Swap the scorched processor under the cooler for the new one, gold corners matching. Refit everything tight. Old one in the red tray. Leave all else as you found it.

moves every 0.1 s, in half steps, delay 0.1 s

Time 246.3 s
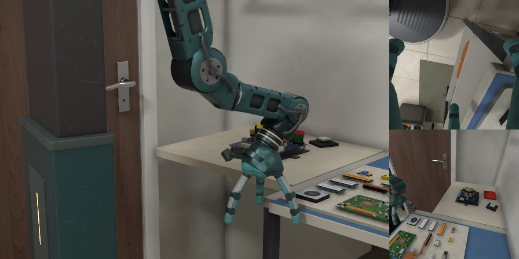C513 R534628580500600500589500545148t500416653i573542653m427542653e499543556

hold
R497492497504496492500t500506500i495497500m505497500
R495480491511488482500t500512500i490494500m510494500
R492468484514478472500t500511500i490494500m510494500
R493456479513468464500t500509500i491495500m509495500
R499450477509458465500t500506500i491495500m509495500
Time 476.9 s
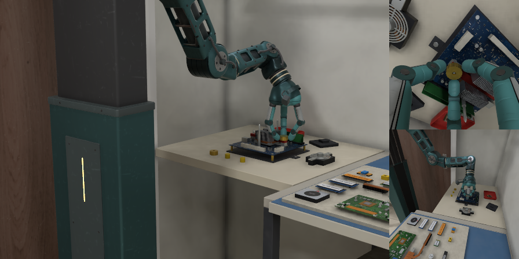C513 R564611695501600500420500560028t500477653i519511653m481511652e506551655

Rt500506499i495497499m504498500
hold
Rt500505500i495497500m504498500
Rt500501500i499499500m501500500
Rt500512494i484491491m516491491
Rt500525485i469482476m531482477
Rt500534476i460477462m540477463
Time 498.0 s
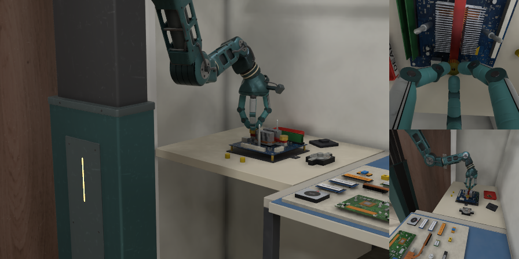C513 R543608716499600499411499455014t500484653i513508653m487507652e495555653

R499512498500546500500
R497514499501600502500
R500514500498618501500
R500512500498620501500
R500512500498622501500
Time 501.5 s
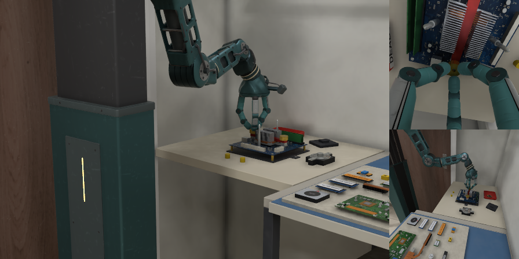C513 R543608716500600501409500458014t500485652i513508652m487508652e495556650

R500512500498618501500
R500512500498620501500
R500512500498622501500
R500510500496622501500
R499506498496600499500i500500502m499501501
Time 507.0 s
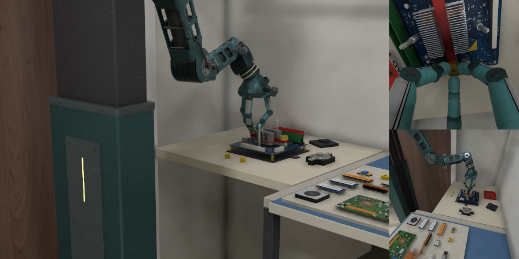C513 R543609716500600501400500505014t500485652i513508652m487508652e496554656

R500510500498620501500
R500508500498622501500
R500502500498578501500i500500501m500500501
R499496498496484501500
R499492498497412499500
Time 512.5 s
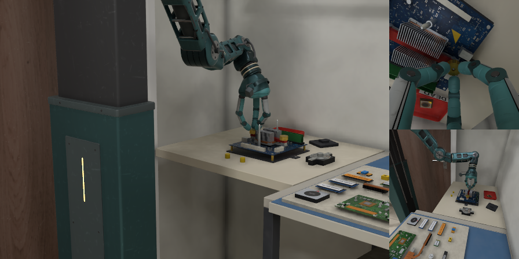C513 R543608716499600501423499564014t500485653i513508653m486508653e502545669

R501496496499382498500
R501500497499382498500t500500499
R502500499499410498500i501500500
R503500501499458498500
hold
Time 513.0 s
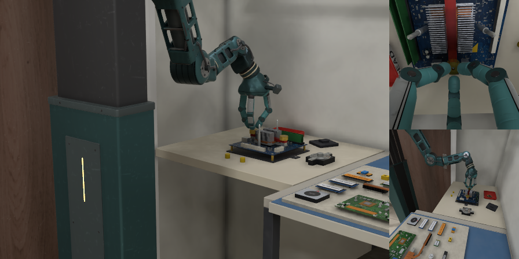C513 R543607716500600500402500478013t500485652i513507652m486508653e495555654

R499502498500498500500
hold
hold
R500506500500454500500
R500514500500418500500
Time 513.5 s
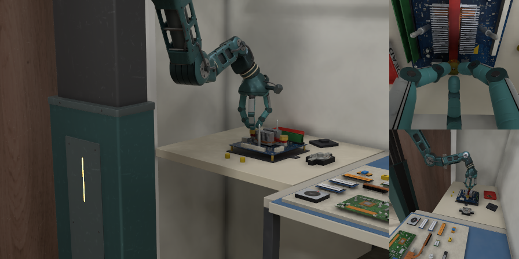C513 R543607716500600500405500469014t500485652i513508652m486508653e495555653

R502512499502472499500
R499512498501556502500t500499501
R498514501499600503500i500500501m501500499
R498514501498616501500t500498501
R498512501498620501500
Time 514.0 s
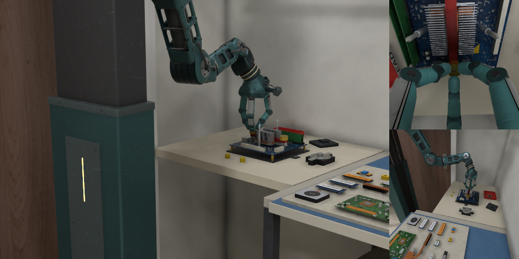C513 R543609716500600501401500489013t500486652i514508652m486508652e495554654

R500512500498620501500
R500510500498622501500
R500508500498618501500t500497502
R500502500498550501500m501499500
R499494498498456501500
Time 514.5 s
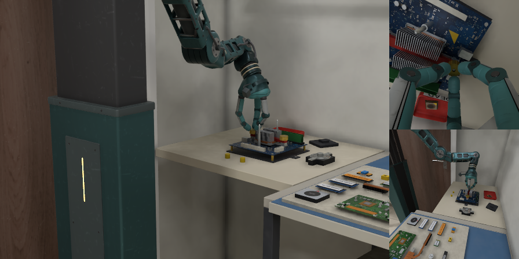C513 R543609716500600501440499580014t500485652i514508653m486508652e503543671

R499492498500400500500
R499494496499384498500
R499496496499382498500t500501499
R501500497499382498500m499500500
R502506499499384498500
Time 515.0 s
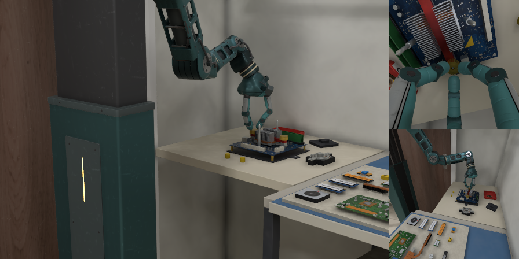C513 R543607716499600500400499499014t500484653i513508653m487507652e496552659

R502512499500388500500t500501500
R502512499502444499500
R500512500502532499500
R500514500500592500500
R500514500498614501500
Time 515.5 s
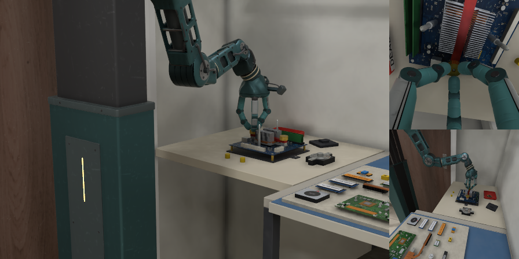C513 R543609716500600501407500463014t500485652i513508652m487508652e495556651

R500512500498620501500t500499500
R500512500498622501500
R500512500498622501500
R500508500498622501500t500499501m500500501
R499502498498576501500
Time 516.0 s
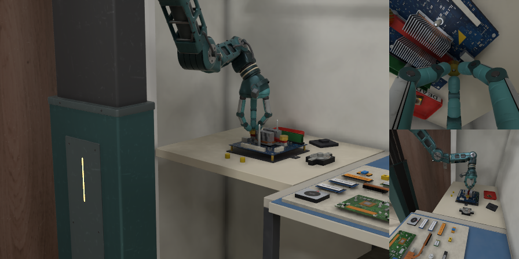C513 R543609716500600502424499566014t500485652i513508652m487508652e500547666

R499496498497484499500
R499492498497414499500
R499492496497386499500
R499496496499382498500
R501500497499382498500
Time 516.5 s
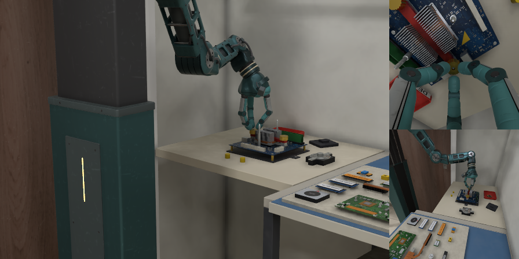C513 R543608716499600500404499527014t500484653i513508653m486508653e498550663

R502504499499384498500
R502510499500386500500t500501500
R502512499500422500500
R502510499502506499500
R499514498500578500500
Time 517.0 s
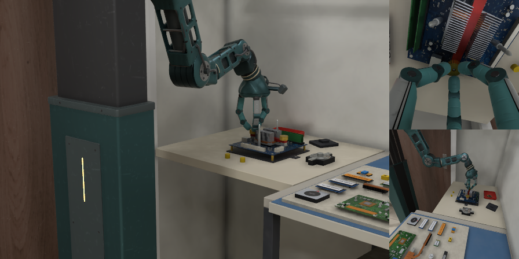C513 R543609716500600500417500445014t500485653i513508653m486508653e495556650

R500514500498610501500m500500499
R500514500498618501500t500499500
R500514500498622501500m501500499
R500512500498622501500
R500510500498622501500
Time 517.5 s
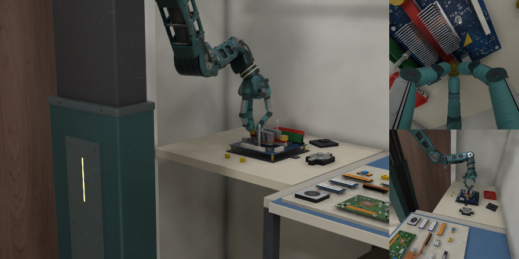C513 R543609716500600501405499531014t500485652i513508652m486508652e498550662

R500506500498598501500
R499498498496512499500
R499492498497428499500
R499492498499392498500
R501494496499384498500
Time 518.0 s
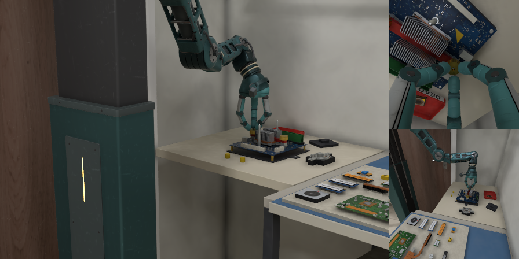C513 R543608716499600501415499553014t500484653i513508653m487508652e500547667

R501498496497382499500
R501502497499382498500
R502508499500384500500
R502512499501402497500
R502512499501480497500
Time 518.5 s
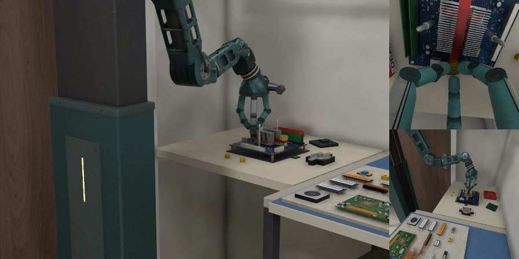C513 R543608716499600499413499450014t500484653i513508653m487508652e495556652

R499514498500562500500
R498514501499604503500t500501500m500500501
R498514501498618501500
R500514500498620501500
R500514500498622501500
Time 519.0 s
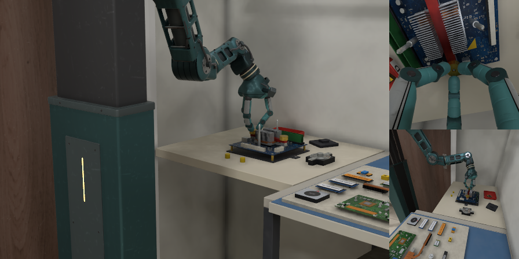C513 R543609716500600501401499514014t500485653i513508652m487508652e496553657

R500512500498622501500
R500508500496614499500
R500500500496542499500
R499494498497448499500
R499492498499396498500
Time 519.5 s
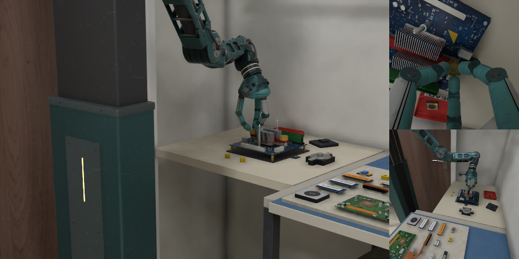C513 R543609716499600501433499574015t500484653i514508653m486508653e503543671

R498494494499384498500
R499496496499382498500
R501500497499384498500
R504506499499384498500
R502512499499388498500
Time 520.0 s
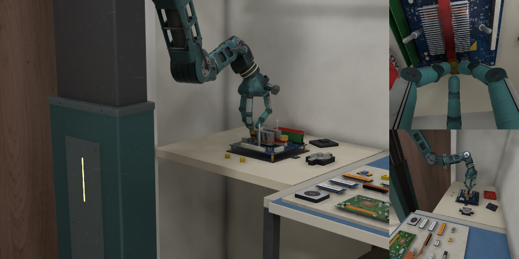C513 R543608716499600500403499475014t500485653i513508653m486508653e495554655

R502514499501454497500
R499514498502542499500t500499500
R499516498499596503500m501500499
R500516500499614503500
R500514500498620501500
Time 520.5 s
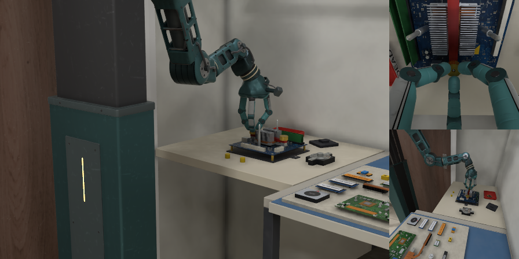C513 R543609716499600501401500485014t500485652i514508653m486508653e495555653

R499512498496622501500
R499510498496622501500i498499499
R497508497496622501500t500498501
R499500496497568499500i496498498
R499494498496474499500
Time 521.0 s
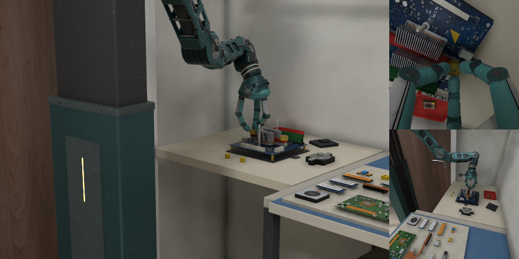C513 R544609716500600502439499579016t500484652i515509653m486508652e502544670

R497490499498408501500t500499501
R499492496499386498500t500500501i497498499
R500496494499384498500i499500500
R501500496497382499500t500501500i501500501
R504500499499408498500t500501499
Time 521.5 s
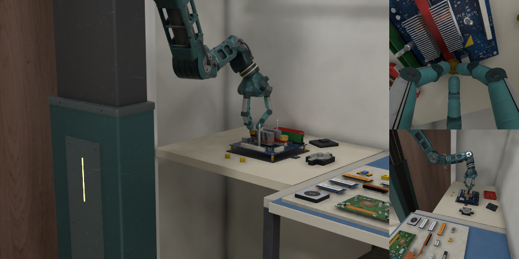C513 R543608716499600500400499503013t500484653i512507652m487508652e497552659

R503500501501456497500
hold
hold
hold
R499506498498454501500
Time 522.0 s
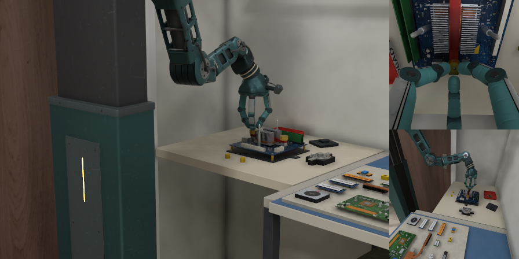C513 R543608716500600500404500473014t500485652i513507653m487508652e495555653

R500514500498416501500
R502514499502472499500
R500514500502556499500
R498516501501602502500
R501514502499616503500i501501501
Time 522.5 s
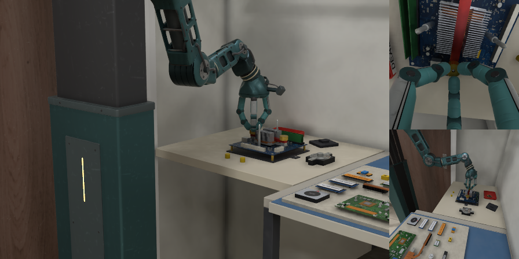C513 R543609716500600501405500469014t500485652i513507652m486508652e495556651

R500514500498620501500m501500501
R500512500498622501500
R497508499498622501500t500500501
R497504497498618501500i496497498
R497498497498556501500i494497498m502499499
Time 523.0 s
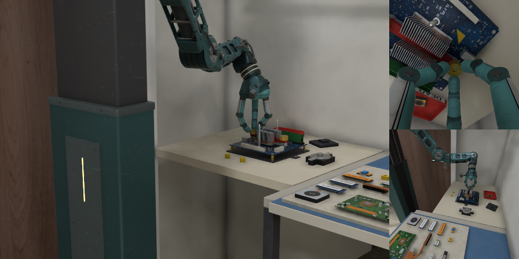C513 R544609716500600502429499570019t500482653i517510654m485508654e501546668

R499488498498470501500i494497498
R497488499498418501500t500504499i494496498m503498499
R499492498499404498500t500504499i495497498m502499499
R501496497499404498500t500501499i500500499m500500499
R501500497499404498500i502501501m499500500
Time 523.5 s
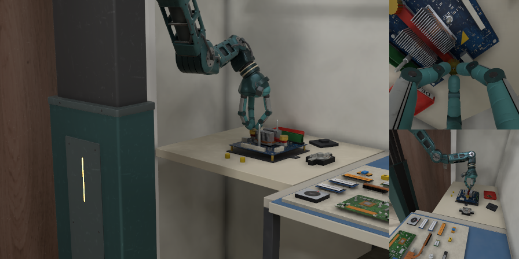C513 R543608716500600501410499543011t500485653i511506652m488507653e499549664

R502502499500404500500t500499500i502501501
R500502500500404500500
R500498500499432498500
R501498497501472497500
R500500500502494499500
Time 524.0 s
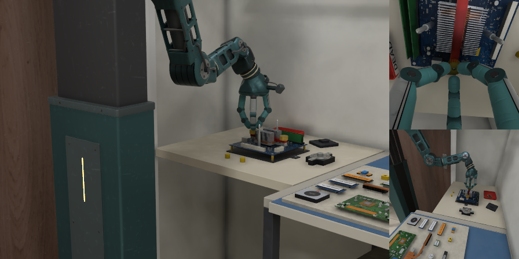C513 R543607716500600500408500461013t500485653i513507653m487508653e495555652

R500502500
Ri501501500m499500500
Rt500494500i506503500m495503500
Rt500493500i507504500m494504500
R499502498
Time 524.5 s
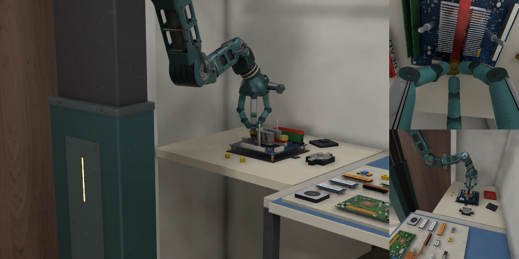C513 R543608716500600500408500460019t500482653i515509652m485509652e494556651

R500510500
R500516500
R500518500
R500512500
hold
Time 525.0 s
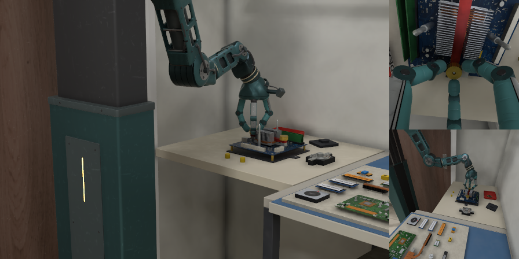C513 R543611716500600500408500460028t500478653i519511653m481511653e494556651

hold
Rt500504500i497498500m504498500
Rt500505500i496497500m505497500
Rt500505500
Rt500501500i495497500m501500500
Rt500510495i488493493m513493493
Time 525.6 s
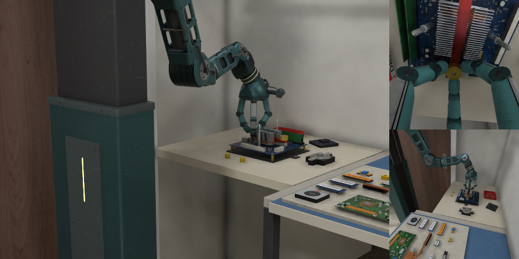C513 R543611716500600500408501460021t500481653i517510653m483510653e494556651

Rt500523486i472484480m529483479
Rt500527484i469482476m532481475
Rt500525485i470483477m531482477
R500498500500504500500
R500498500498516501500
R500498500498526501500
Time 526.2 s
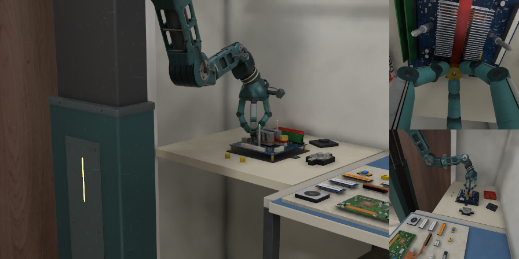C513 R543611716500600500408500461017t500483652i515509652m485509652e494556651

R500498500500532500500t500527483i468481474m532481474
R500498500500532500500t500530480i464479469m535479470
R499498498500530500500t500533477i461478464m538478465
R499498498500526500500t500534477
R499498498500514500500
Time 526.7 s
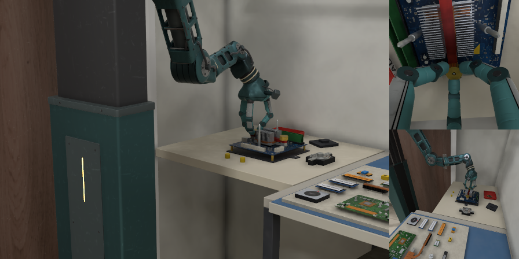C513 R543611716500600500401500487017t500483652i515509652m486508651e495554655

hold
hold
Rt500523487i472483479m528484480
R499500498t500506498i492496497m507496497
Rt500499500i501500500m499500500
R499498498t500499500
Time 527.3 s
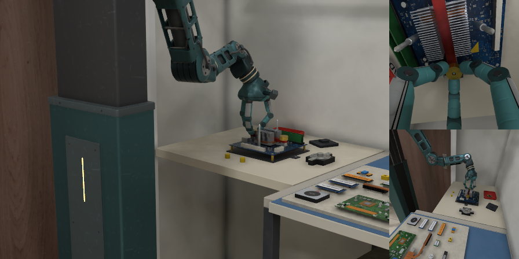C513 R543611716500600500400500493019t500482652i516509652m485509652e495554656

R502486499t500499499i501501499m499500499
R502474499t500499499i501501499m499500499
R500478500
Ri502501500m498501500
Rt500499501i502501501m498501501
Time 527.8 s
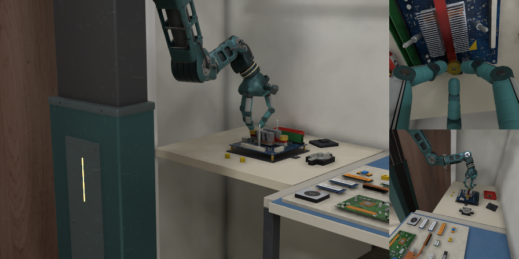C513 R543607716500600500400500494023t500479652i517510652m483510651e496554656

Rm498501501
R500496500t500496501i503502501m496502501
R500474500t500491500i508505500m491505500
R505452496500504500500t500486500i512507500m487507500
R524438479500514500500t500483500i515509500m485509500
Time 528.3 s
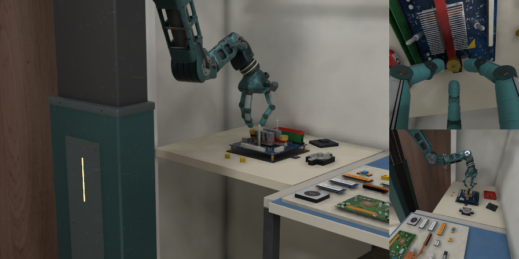C513 R543603716500600500400500494038t500472653i523514652m477513652e496554656

R547442459500526500500t500483500i516509500m484509500
R570474438500538500500t500485500i514508500m486508500
R583510427500546500500
R587532421498548501500
R585538422498546501500
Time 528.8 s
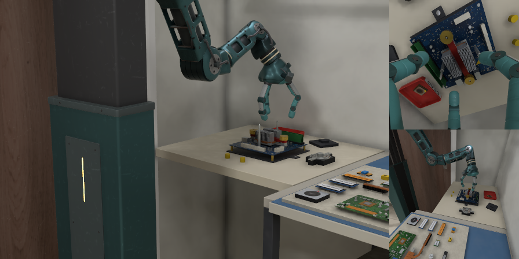C513 R560597701500600500403500526083t500450653i543525653m457525653e502552655

R584540425500546500500
R582540425499546498500
R579542429499544498500
R569542436499538498500
R548542456499526498500
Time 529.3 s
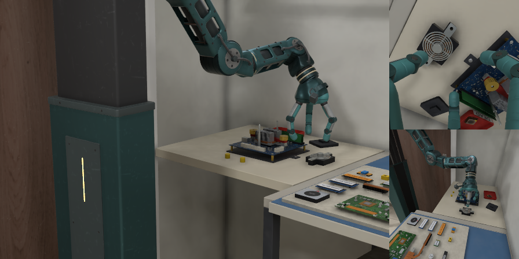C513 R582608681499600500423499563084t500449653i544525652m456525652e515548652

R526536476499514498500
R510520492499506498500
hold
hold
R498500501500500500500
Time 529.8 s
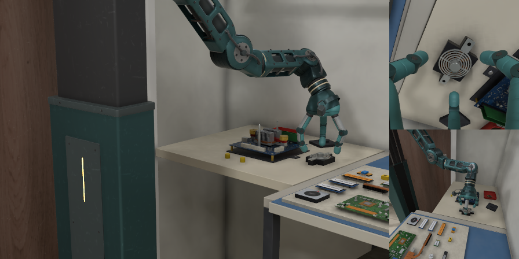C513 R588614676500600500429500571084t500449653i544525652m456525652e522545652

R500504500
R500516500
R499530503500502500500
R499536503
R498534501
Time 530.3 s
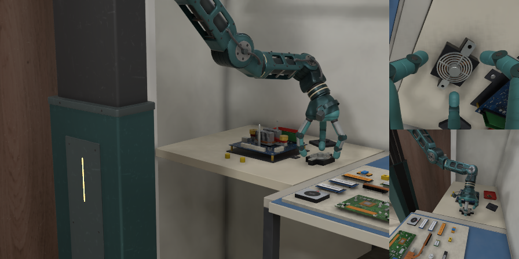C513 R587619676500600500430500572084t500449653i544525652m456525652e522544653

R500520500
hold
R500500500
hold
Rt500503500i498499500m502499500
Rt500508500i493496500m507496500
R501502497t500512500i490494500m510494500
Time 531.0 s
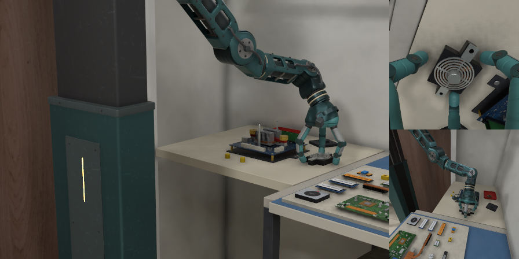C513 R587623676500600500430500572084t500450653i544525653m456525652e524542654

Rt500512500i490494500m510494500
Rt500504500
Rt500502499i495497499m505497499
Rt500505498i490494497m510494497
Rt500509497i486492496m514492496
hold
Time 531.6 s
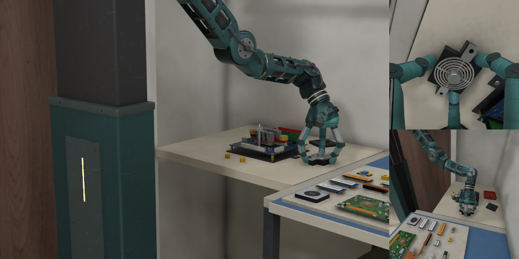C513 R587623676500600500430499572064t500462652i536521653m464521653e524542654

R498498501t500507498
R496484501
R494468506
R476454521
R454446539
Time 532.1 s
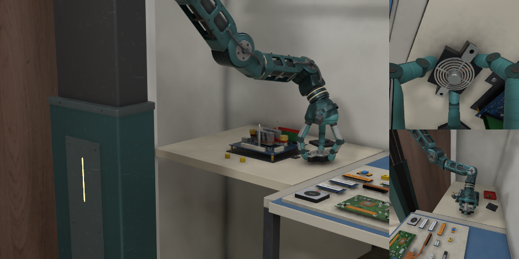C513 R587619677500600500430500571063t500463652i536521652m464521652e522544653

R435442556
R423440566
R417440573
R419442572500502500500
R423450566
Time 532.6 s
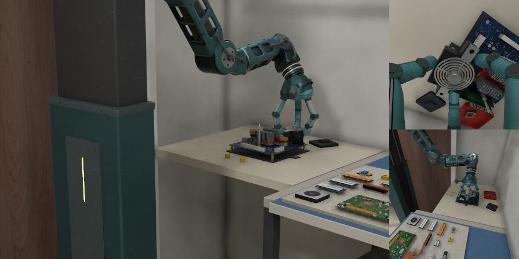C513 R571605690500600500430500571063t500463652i536521652m464521652e511548657

R430462560501502502500
R451488542
R476512523
R492514509
hold
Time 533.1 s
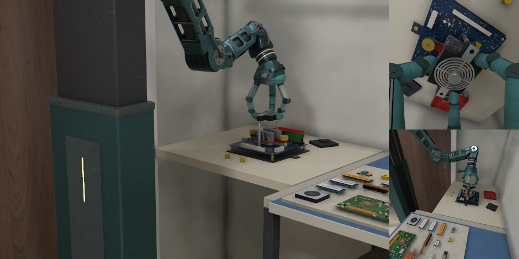C513 R553597705500600500431500572063t500463652i536521652m464521652e505547663

hold
Ri486493496m514493496
R500500500
R500504500
R501510497i486493496m514493496
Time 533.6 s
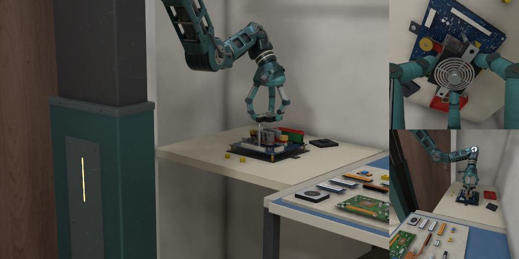C513 R553598705500600501431500572063t500463652i536521652m464521652e505547663

R501514497i486493496m514493496
R502514499i486493496m514493496
R500518500i486493496m514494496
R499524498i486493496m514494496
R499526498i486494496m514494496
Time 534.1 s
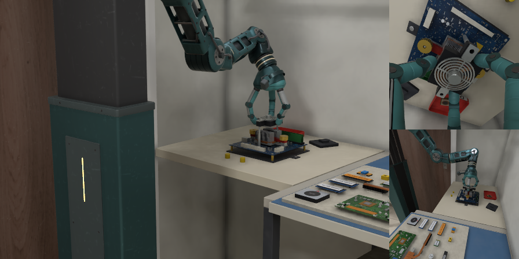C513 R554602705500600501431499572062t500464652i536521652m464521652e505548663

R502520499i486494496m514494496
R500512500i486494497m514494497
Ri485494497m514494497
R499500498i485494497m514494497
Ri485494497m514494497
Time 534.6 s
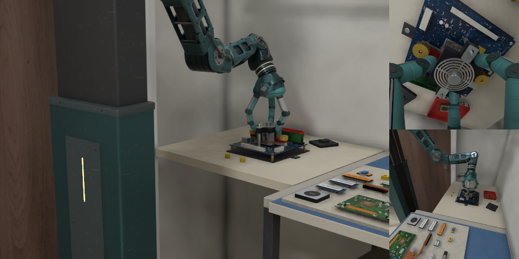C513 R553606705500600501431500572063t500464652i536521652m464521652e505548663

Ri485494496m515494496
Ri485494496m515494496
Rt500503500i493497499m507497499
R502500499t500501500i500500501m500500501
R502502499t500499500i501500500m499500500
Rt500498500i501501500m499501500
Rt500497500i501501500m499501500
Rt500497500i502501500m498501500
